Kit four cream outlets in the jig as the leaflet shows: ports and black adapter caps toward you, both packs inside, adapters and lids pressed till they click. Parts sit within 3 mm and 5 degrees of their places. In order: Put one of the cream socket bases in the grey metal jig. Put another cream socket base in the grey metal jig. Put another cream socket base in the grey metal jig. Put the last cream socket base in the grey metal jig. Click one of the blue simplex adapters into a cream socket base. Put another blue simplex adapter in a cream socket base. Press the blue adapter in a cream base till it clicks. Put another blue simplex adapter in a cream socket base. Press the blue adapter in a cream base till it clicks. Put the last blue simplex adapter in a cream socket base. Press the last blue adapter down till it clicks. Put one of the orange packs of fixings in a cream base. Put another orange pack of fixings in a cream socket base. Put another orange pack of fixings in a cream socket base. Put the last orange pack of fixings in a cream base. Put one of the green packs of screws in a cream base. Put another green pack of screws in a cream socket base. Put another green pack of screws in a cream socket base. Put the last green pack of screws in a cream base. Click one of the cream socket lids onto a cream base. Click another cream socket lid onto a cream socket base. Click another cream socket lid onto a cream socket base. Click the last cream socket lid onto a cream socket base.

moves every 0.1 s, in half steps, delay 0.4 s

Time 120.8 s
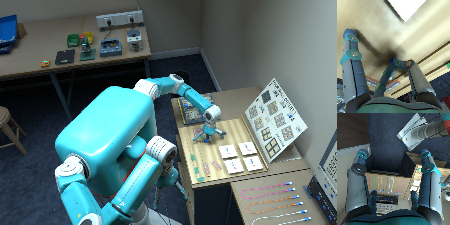C544 R483714379499600500546500589126t500427623i572500623m500572623r428500623e437693333 L538827533492600499516501401000t500507623i588500615m500494623r413500616e489757582

L456486583500494497500i495500503r504500502
L456492586502494496500r504500502e426456538
L456496586500494494500r504500502
L455498584500494492500
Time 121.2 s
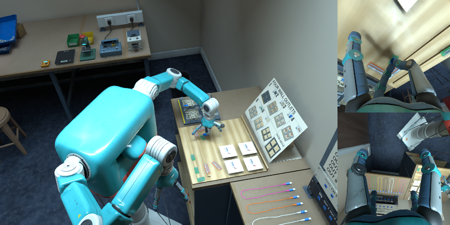C544 R483714379499600500546500589126t500427623i572500623m500572623r428500623e437693333 L535818539493600499518500402000t500507622i584500618m500494623r416500618e485751588

L455498587502494490500r503500501
L455500584501494489500
L460506575502494487500
L466512564502494487500e421514493
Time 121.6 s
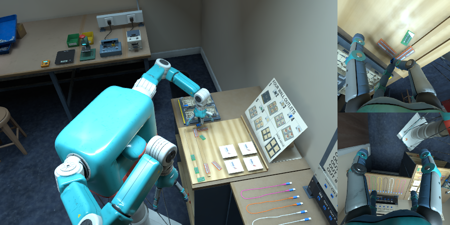C544 R483714379499600500546500589126t500427623i572500623m500572623r428500623e437693333 L524817560498600499523499403000t500507622i579500621m500494623r422500621e464739598

L478520544501494489500e433538485
L486524526500496492500e458534487
L494516511
hold
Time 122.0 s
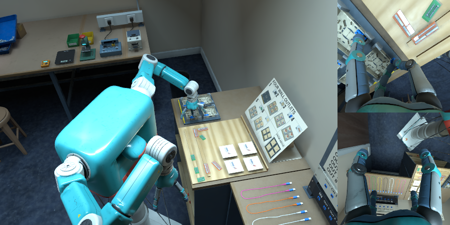C544 R483714379499600500546500589126t500427623i572500623m500572623r428500623e437693333 L515818577507600500527498404000t500507622i579500621m500494623r424500621e446736598

hold
hold
L497506500499500499500
L496512498499502499500
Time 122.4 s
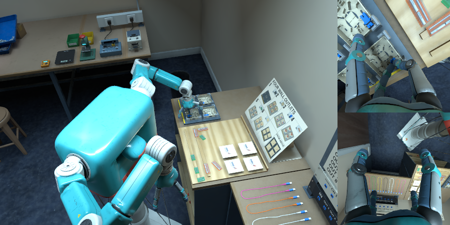C544 R483714379499600500546500589126t500427623i572500623m500572623r428500623e437693333 L513822582512599500529496404000t500507622i579500621m500494623r424500621e441741597

L494512500
L496508501
hold
L499500501500502500500
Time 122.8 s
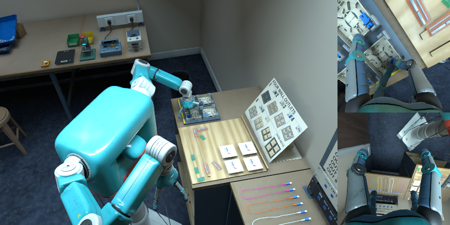C544 R483714379499600500546500589126t500427623i572500623m500572623r428500623e437693333 L513823582512599499528496404000t500507622i579500621m500494623r424500621e440742596

L497500500503510500500
L499500499503518500500
L499500496503518500500
L497500497503512500500
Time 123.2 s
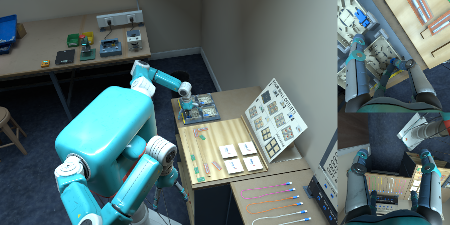C544 R483714379499600500546500589126t500427623i572500623m500572623r428500623e437693333 L512825582512599499528496404000t500507622i579500621m500494623r424500621e440742596

L499500499503508500500
L499502499
hold
L497502500
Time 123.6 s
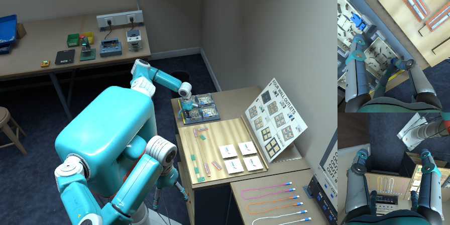C544 R483714379499600500546500589126t500427623i572500623m500572623r428500623e437693333 L512825581512599500517498401000t500507622i579500621m500494623r424500621e441741597

hold
L499500501
L501500501t500492496i499500500r501500501
hold
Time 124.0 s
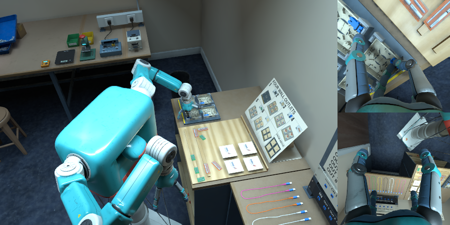C544 R483714379499600500546500589126t500427623i572500623m500572623r428500623e437693333 L512826581512599501514499401000t500507622i579500621m500494623r424500621e442741597

Lt500499502i518500488m500501502r480500487
hold
Lm500500501
Lt500495497i505500496m500507496r494500496
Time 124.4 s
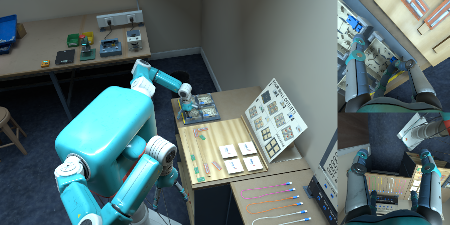C544 R483714379499600500546500589126t500427623i572500623m500572623r428500623e437693333 L512826581512599501514499401000t500505621i578500621m500497621r424500622e442741597

Lt500504500i502500498m500497500r497500497
Lt500504500i502500498r497500497
Lt500504500i502500498
Lt500504500i502500498m500497500
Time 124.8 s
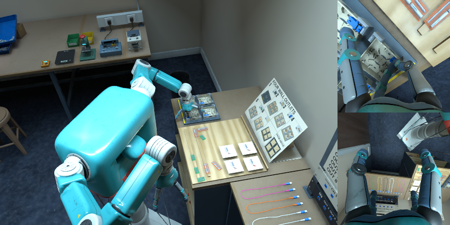C544 R483714379499600500546500589126t500427623i572500623m500572623r428500623e437693333 L512826581512599501514499401000t500506624i594500610m500496623r407500611e442741597

Lt500504500i502500498
Lt500504499m500497500
Lt500505500m500497500
Lt500505500m500497500
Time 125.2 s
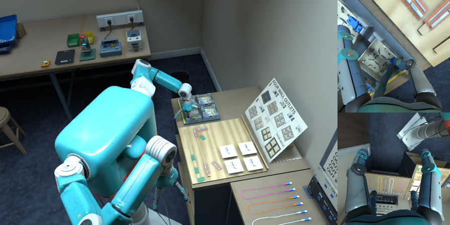C544 R483714379499600500546500589126t500427623i572500623m500572623r428500623e437693333 L512826581512599501514499401002t500510623i597500608m500494623r403500607e442741597

Lt500505500m500497500
Lt500505500m500497500
Lt500506501m500497500
Lt500508502m500497500
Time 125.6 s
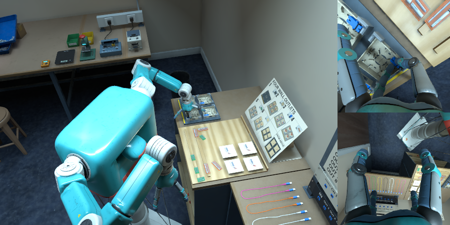C544 R483714379499600500546500589126t500427623i572500623m500572623r428500623e437693333 L512826581512599501514499401009t500513622i598500606m500491622r402500607e442741597

L500498500t500503502m500497500
Lt500499501m500494501
L500492500t500497500
L499488501499500501500
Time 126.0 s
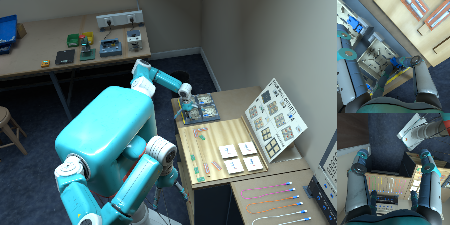C544 R483714379499600500546500589126t500427623i572500623m500572623r428500623e437693333 L512826581512599501514499401016t500518622i598500606m500488622r402500607e442741597

L497490508498500507500
L494492514501500513500t500499500
L495496515501500516500
L497502514499500514500
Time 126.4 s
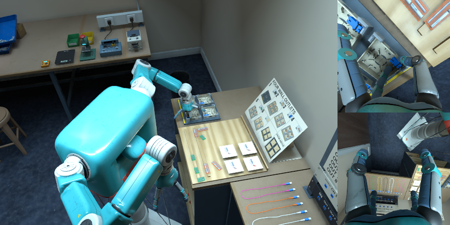C544 R483714379499600500546500589126t500427623i572500623m500572623r428500623e437693333 L512826581512599501514499401023t500520623i598500606m500483623r402500607e442741597

L497506508
L497510503
L497512500
L500514500
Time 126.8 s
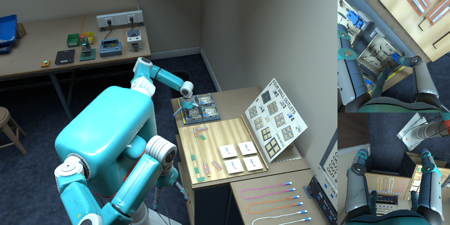C544 R483714379499600500546500589126t500427623i572500623m500572623r428500623e437693333 L511825584503600500514500401023t500518623i598500606m500482623r402500607e447739598

L500518503t500502501
L498520504501498501500t500504502
L498520507t500507504
Lt500510506
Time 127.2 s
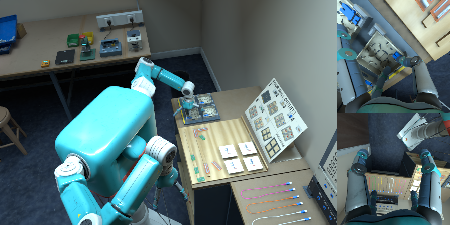C544 R483714379499600500546500589126t500427623i572500623m500572623r428500623e437693333 L511827584501600500514500401022t500517622i598500606m500482623r402500607e447740598

Lt500513507
Lt500514507
Lt500516507
Lt500517507
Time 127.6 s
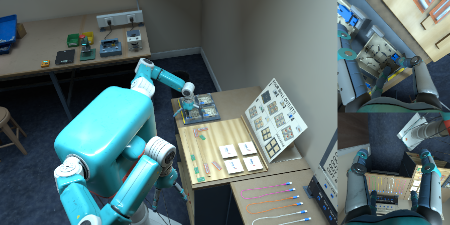C544 R483714379499600500546500589126t500427623i572500623m500572623r428500623e437693333 L511827584501600499515499401020t500515621i598500606m500482623r402500607e448741598

L498520507t500518507
L497506506t500519506
L500490503t500518505
L511474485503498500500t500514502
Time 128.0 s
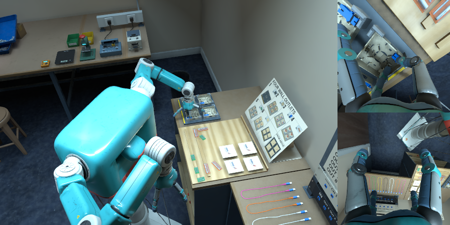C544 R483714379499600500546500589126t500427623i572500623m500572623r428500623e437693333 L511827584501600499515499401021t500516623i598500606m500482623r402500607e447740598

L526460466t500503497
L542466445500498500500t500494495
L554484435500496500500t500489497
L560494429
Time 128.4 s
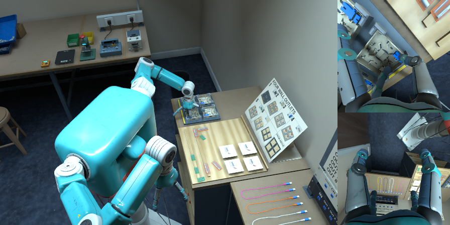C544 R483714380499600500546500589126t500427623i572500623m500572623r428500623e437693333 L511825585500600500515500401031t500526627i598500606m500482623r402500607e448738598

L559498428500498500500t500495500e570534485
L551502434500498500500e563538480
L544506444500498500500e552536480
L532514460499498501500
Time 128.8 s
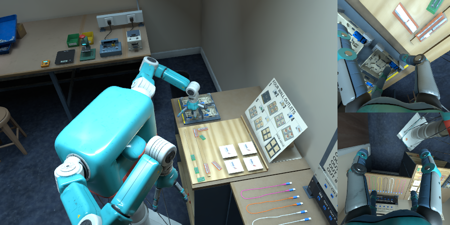C544 R483714379499600500546500589126t500427623i572500623m500572623r428500623e437693333 L519820574501600500517500401029t500524623i598500606m500482623r402500607e456739598

L520518474499498501500
L509510486
L502502496
hold
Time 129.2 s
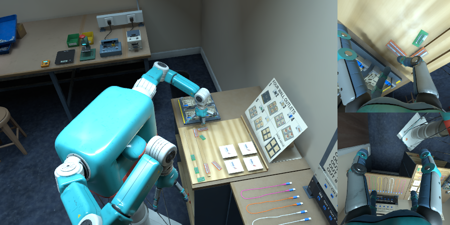C544 R483714379499600500546500589126t500427623i572500623m500572623r428500623e437693333 L532821559501600501519500402024t500519623i598500606m500482623r402500607e472748593

hold
Lt500503500m500497500
hold
hold
hold
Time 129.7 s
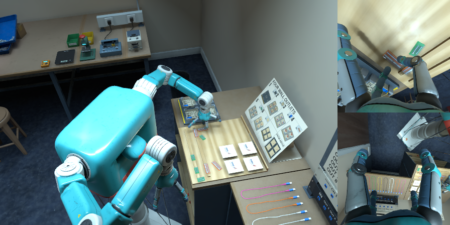C544 R483714379499600500546500589126t500427623i572500623m500572623r428500623e437693333 L534824556500600500520500402024t500519623i598500606m500482623r402500607e473750592

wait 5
L502502509501500499500
L505508517
L502518514
L498524504
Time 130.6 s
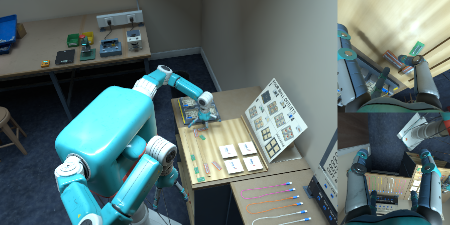C544 R483714379499600500546500589126t500427623i572500623m500572623r428500623e437693333 L534824556500600500520500402029t500522623i598500606m500479623r402500607e473750592

L500522500
L500518500
L500512500
L500506500
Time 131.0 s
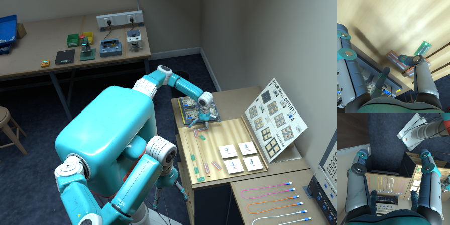C544 R483714379499600500546500589126t500427623i572500623m500572623r428500623e437693333 L534827559501600501520501402029t500522623i598500606m500479623r402500607e473751592

hold
hold
hold
Lt500495500i498500502m500506500r501500502
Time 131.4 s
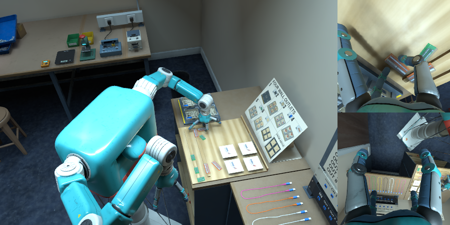C544 R483714379499600500546500589126t500427623i572500623m500572623r428500623e437693333 L535831559501600501520501402029t500522623i598500606m500479623r402500607e473754590

hold
Lt500495500m500506500
Lt500495500m500506500
Lt500499500m500502499
Lt500495497i498500502m500509495r502500502
Lt500494496i495500504m500510494r504500504
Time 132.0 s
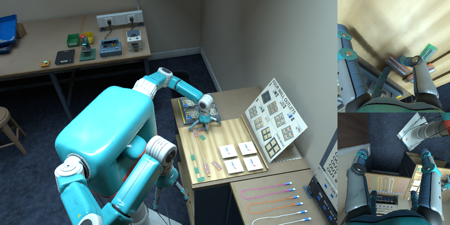C544 R483714379499600500546500589126t500427623i572500623m500572623r428500623e437693333 L535831559501600501520501402023t500518623i597500607m500482624r403500607e473754590

Lt500493497i495500504m500510496r505500504
L497500500i495500504m500508497
Lt500495498i495500504m500509496r504500503
Lt500494497i495500504m500510495r505500504
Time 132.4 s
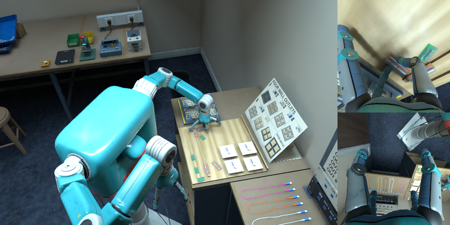C544 R483714379499600500546500589126t500427623i572500623m500572623r428500623e437693333 L535831559501600501520501402013t500514622i595500610m500487622r405500609e473754591

Lt500493497i494500504m500511494r505500504
L497498500t500492496i494500504m500513493r506500504
L497482500
L500462503500498500500t500491495i494500503m500515492r503500502
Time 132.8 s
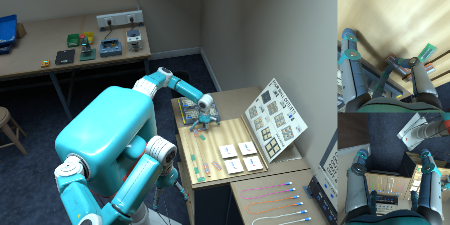C544 R483714379499600500546500589126t500427623i572500623m500572623r428500623e437693333 L535830559501600501520501402011t500513622i590500614m500488622r409500613e473753591

L502452517500488500500r504500502
L503454536500474500500i495500502r504500502
L504466561500460500500i495500502
L506480584500448500500r504500502e474494507
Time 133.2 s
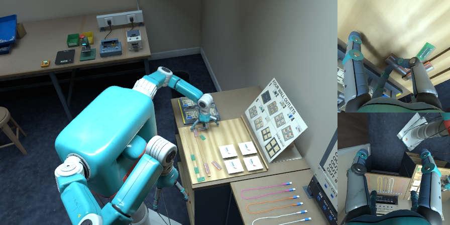C544 R483714379499600500546500589126t500427623i572500623m500572623r428500623e437693333 L535828559501600501520501402011t500513622i584500618m500488622r416500618e473753591

L507490594500444500500
L507496597500444500500i499500501r504500502
L508498598500442500500
L508498595500444500500
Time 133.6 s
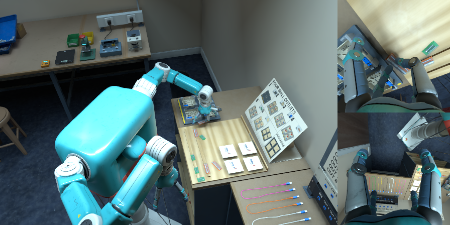C544 R483714379499600500546500589126t500427623i572500623m500572623r428500623e437693333 L536820571501600501547500412011t500513622i577500621m500488622r420500620e469747594

L507498594501444499500
L505498595501444499500
L508498595500444500500e520510492
L508498595500444500500e529512490
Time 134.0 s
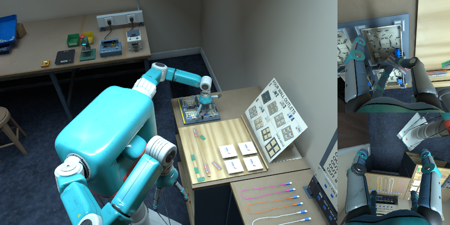C544 R483714379499600500546500589126t500427623i572500623m500572623r428500623e437693333 L538819592500600500580500440011t500513622i576500622m500488622r424500622e467747595

L506502584503444500500
L505504571503444500500
L503512554501454499500
L503516536501470499500
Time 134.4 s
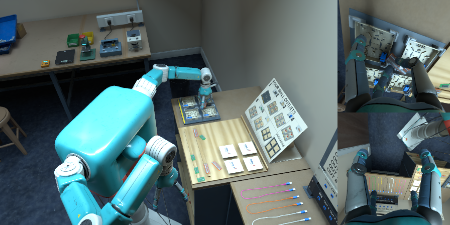C544 R483714379499600500546500589126t500427623i572500623m500572623r428500623e437693333 L539819611501600500597499474011t500513622i576500622m500488622r424500622e469748594

L501510518501484501500
hold
L500498500501500499500
hold
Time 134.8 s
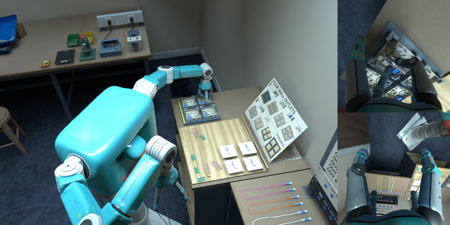C544 R483714379499600500546500589126t500427623i572500623m500572623r428500623e437693333 L541822625501600500599499513011t500513622i576500622m500488622r424500622e479750591

hold
L497504500
L497510500500500503500
L497514500
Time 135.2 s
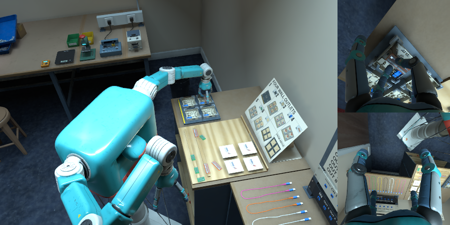C544 R483714379499600500546500589126t500427623i572500623m500572623r428500623e437693333 L541822626501600501599499516011t500513622i576500622m500488622r424500622e479750590

L500514500
L497512500
L497506500
L496502501
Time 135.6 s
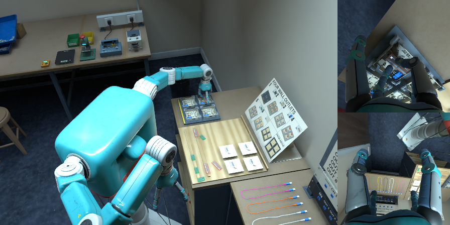C544 R483714379499600500546500589126t500427623i572500623m500572623r428500623e437693333 L540824626500600501599500516011t500513622i576500622m500488622r424500622e480751590

L496500501
L497500500
hold
hold
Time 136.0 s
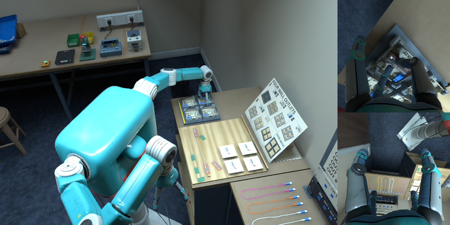C544 R483714379499600500546500589126t500427623i572500623m500572623r428500623e437693333 L540827626500600501599500516011t500513622i576500622m500488622r424500622e481752589

Lt500504499i507500496m500497500r494500497
Lr493500496
Lt500504499i507500496r493500496
Lt500507501i507500496m500497500r493500496
Lt500505502i507500496m500497500r493500496
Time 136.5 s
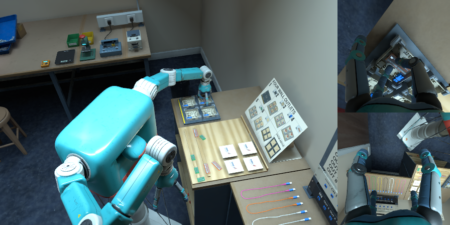C544 R483714379499600500546500589126t500427623i572500623m500572623r428500623e437693333 L540827626500600501599500516012t500514622i577500621m500489622r423500621e481752589

Li507500496m500497500r493500496
Li506500495m500496501
Li505500496m500495501r498500498
Li504500497m500495501r498500498
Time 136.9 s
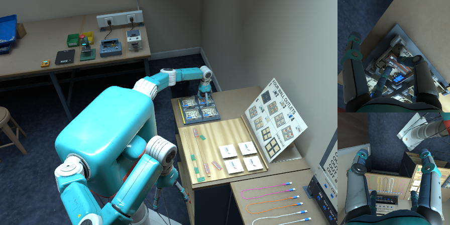C544 R483714379499600500546500589126t500427623i572500623m500572623r428500623e437693333 L540827626500600501599500516022t500521622i586500616m500485622r413500616e481752589

Li506500495
Lr497500498
hold
L499494501i503500497
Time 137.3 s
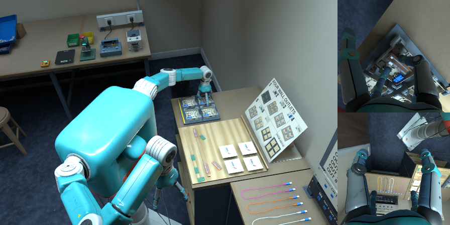C544 R483714379499600500546500589126t500427623i572500623m500572623r428500623e437693333 L540827626500600501599500516028t500522623i593500611m500480623r411500615e481752589

L499480501r498500498
L499464496r498500498
L493462471r498500498
L486470446r497500498e443492517
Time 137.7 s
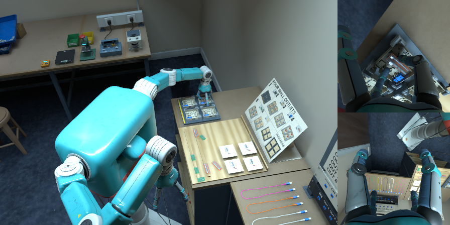C544 R483714379499600500546500589126t500427623i572500623m500572623r428500623e437693333 L540827626500600501599500516030t500522623i597500608m500478623r409500613e480752589

L478482423499500499500r497500498
L475492407
L474496400r498500498
L475496398r498500498
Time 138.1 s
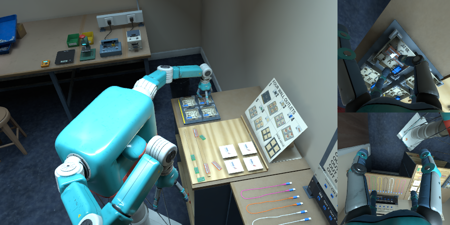C544 R483714379499600500546500589126t500427623i572500623m500572623r428500623e437693333 L538820620500600502599500515030t500522623i598500606m500478623r410500614e473749593

L475498398e469512499
L474498400e475516496
L474498400r497500498e482514495
L474498400e489514494
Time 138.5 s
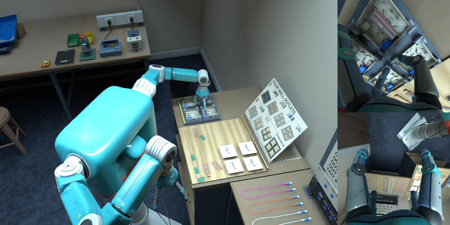C544 R483714379499600500546500589126t500427623i572500623m500572623r428500623e437693333 L533819602500600502599499516030t500522623i598500606m500478623r409500613e464749594

L475498401497500500500e495520491
L476498403r498500498
L479500411r498500498
L481502423r498500498
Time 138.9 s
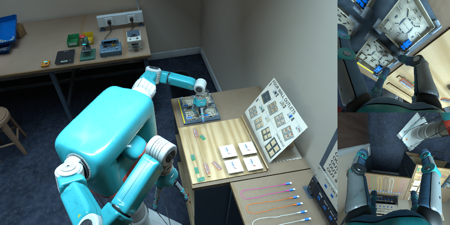C544 R483714379499600500546500589126t500427623i572500623m500572623r428500623e437693333 L528819579500600502599499515030t500522623i598500606m500478623r408500613e458751594

L484508441r498500498
L488512460r497500497
L494508481r497500497
Lr497500497
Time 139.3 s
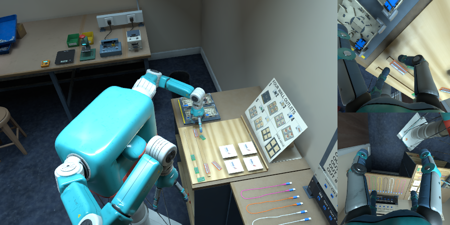C544 R483714379499600500546500589126t500427623i572500623m500572623r428500623e437693333 L523820559501600501599499516030t500522623i598500606m500478623r406500610e458756592

hold
hold
L493504504499504501500
L487510506499506501500
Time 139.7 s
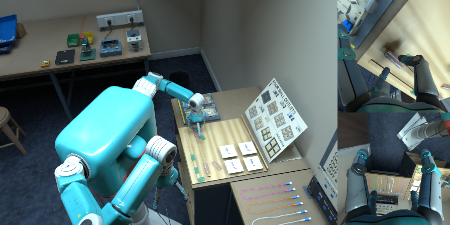C544 R483714379499600500546500589126t500427623i572500623m500572623r428500623e437693333 L521822552500600501599499516030t500522623i598500606m500478623r403500608e459759590

L491516505
L497522503
L499524501
L499520501
L500512500
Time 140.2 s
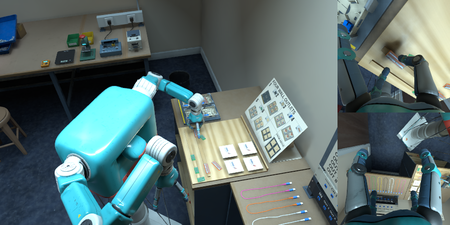C544 R483714379499600500546500589126t500427623i572500623m500572623r428500623e437693333 L520823553500600500599500513030t500522623i598500606m500478623r402500606e458759590

L499506499
hold
hold
hold
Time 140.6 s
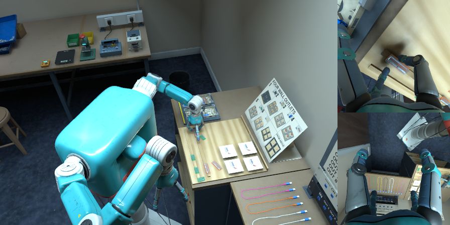C544 R483714379499600500546500589126t500427623i572500623m500572623r428500623e437693333 L519828553500600500599500513030t500522623i598500606m500478623r402500606e457761589

Lt500495500i498500502m500505500r502500502
hold
Lt500495500m500505500
Lt500495500m500506500
Lt500495500m500506500
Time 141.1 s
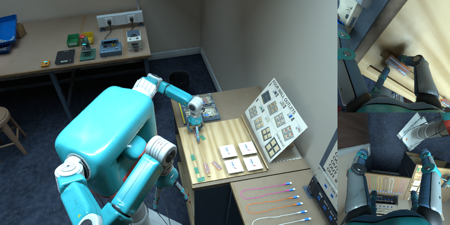C544 R483714379499600500546500589126t500427623i572500623m500572623r428500623e437693333 L519829553500600500599500513030t500522623i598500606m500478623r402500606e457761589

Lt500498499m500504498
Lt500495497i498500502m500509495r502500502
Lt500495496i497500503r503500503
Lt500493497i496500504m500509496r504500504
